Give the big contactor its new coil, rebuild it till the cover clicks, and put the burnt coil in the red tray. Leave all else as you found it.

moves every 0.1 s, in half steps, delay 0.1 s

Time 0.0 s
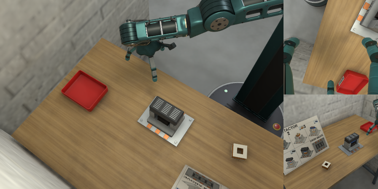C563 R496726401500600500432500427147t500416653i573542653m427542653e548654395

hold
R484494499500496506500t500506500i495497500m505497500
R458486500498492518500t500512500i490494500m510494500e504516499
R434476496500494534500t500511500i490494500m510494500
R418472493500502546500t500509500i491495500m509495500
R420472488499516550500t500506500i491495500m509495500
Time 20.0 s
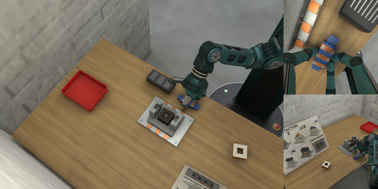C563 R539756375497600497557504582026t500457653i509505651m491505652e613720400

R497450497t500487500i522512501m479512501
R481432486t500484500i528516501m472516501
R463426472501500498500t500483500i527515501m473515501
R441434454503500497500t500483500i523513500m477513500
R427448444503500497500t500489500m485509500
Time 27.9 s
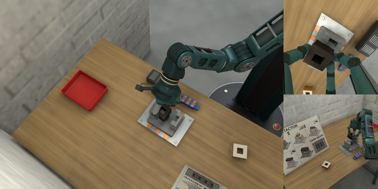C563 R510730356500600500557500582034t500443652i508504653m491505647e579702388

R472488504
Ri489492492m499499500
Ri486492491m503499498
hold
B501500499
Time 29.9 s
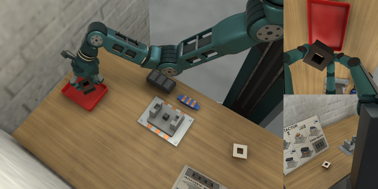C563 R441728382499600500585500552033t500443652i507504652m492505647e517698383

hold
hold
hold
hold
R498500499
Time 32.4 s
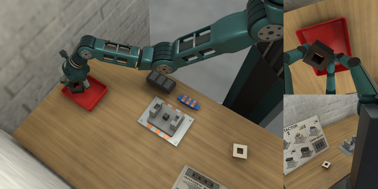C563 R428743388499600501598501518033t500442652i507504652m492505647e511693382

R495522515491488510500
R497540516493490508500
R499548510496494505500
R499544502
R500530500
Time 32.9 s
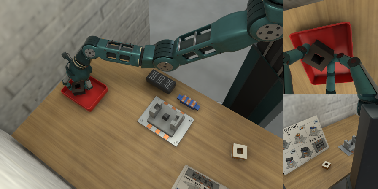C563 R427752390495600496597506525033t500442652i507504652m492505647e513694385

R500514500
hold
hold
R500498500t500511500i490494494m501500500
Rt500504500i497498498
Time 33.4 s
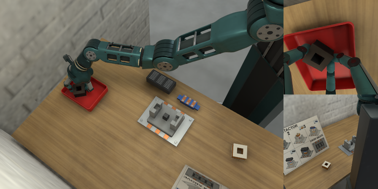C563 R427755390494600496597507525033t500442652i507504652m492505647e513693385

Rt500499500i501500500m499500500
R501496498t500499500i501501500m499501500
R500494500t500499500i501501500m498501500
R500492500t500498500i502501499m497502500
R500470500t500495500i506504500m492505502
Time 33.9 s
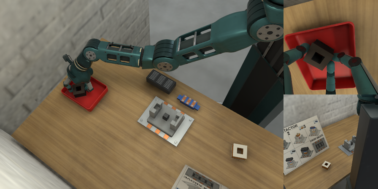C563 R427754390494600496597507525037t500440652i509505653m491505647e513693385

R503446497t500490500i518510499m480512504
R512424487500496500500t500486500i526515500m470517505
R528418471501492498500t500497500i516509500m481511503
R549432450501486496500t500501500i517510500m485509501
R566452430504482495500t500498500i516509500m488507500
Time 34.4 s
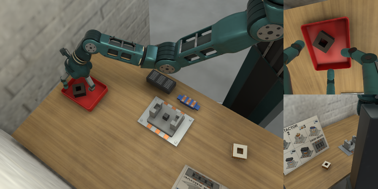C563 R431738386494600496596507528082t500429652i531518652m465520652e514695384

R573466422504480495500t500491500i518510500m486508500
R574468418504480495500t500493500
R573468420502480492500t500498500
R570468423502480492500t500503500
R558474436502484494500t500505500
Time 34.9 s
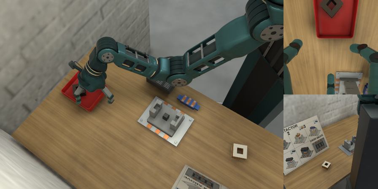C563 R449728367497600499590503544110t500423652i549528652m451529652e523704375

R544480453501488496500t500505500
R525490474t500505500
Rt500504500
Rt500504500
Rt500504500
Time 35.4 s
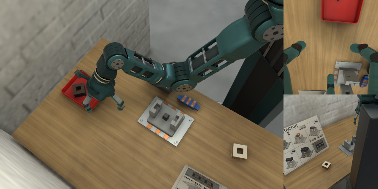C563 R457725359499600500586501550106t500430652i550529652m450529652e526706371

Rt500505500 B500500501
Rt500505500 B495500506
Rt500505500 B485500516
Rt500504500 B473499525
R509496499t500504500 B463499531
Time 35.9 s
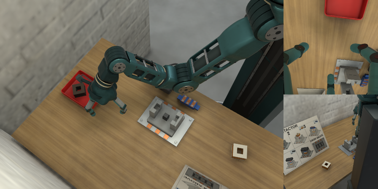C563 R460725353500600500584500554101t500438652i550529652m450529652e528706370

Rt500504500 B453499538
B445499547
R501498503500498500500 B439498556
B434498563
R502500501 B432497568
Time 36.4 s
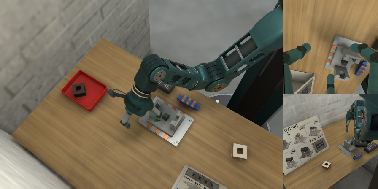C563 R492725343500600500572500570098t500442652i550529652m450529652e553706370

B430497570
R502498501 B431497571
B434497567
R497500501 B440498565
B446498558
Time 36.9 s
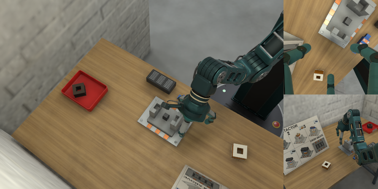C563 R536724337499600500552501585098t500442652i550529652m450529652e588706379

B454499550
B463499541
R496502499 B473500530
B484500518
R494504498
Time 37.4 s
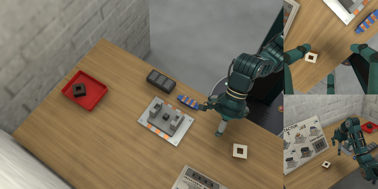C563 R561724339499600500539501592098t500442652i550529652m450529652e608706388

hold
R495504496
hold
R501496503500502500500
hold
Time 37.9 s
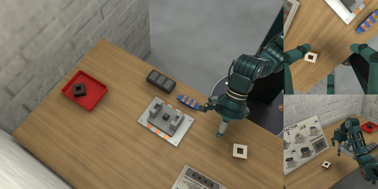C563 R561725338500600500539500592098t500442652i550529652m450529652e609706389

hold
hold
R515510486500494500500
R532524470500490500500
R549544459500484500500
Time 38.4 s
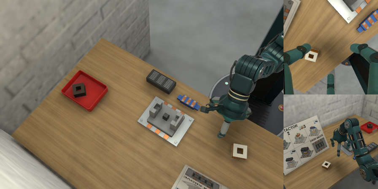C563 R563726337500600500537500593098t500442652i550529652m450529652e610706389

R557562451500482500500
R560572448500482500500
R555574450500482500500
R543564463500486500500
R527550479498492499500
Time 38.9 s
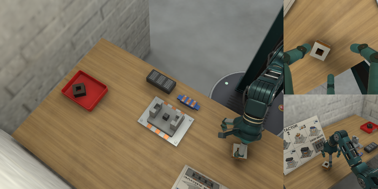C563 R577743324500600501522499597098t500442652i550529652m450529652e619710388

R511528491498496499500
hold
R500500500
hold
R502502501
R504518499499500502500
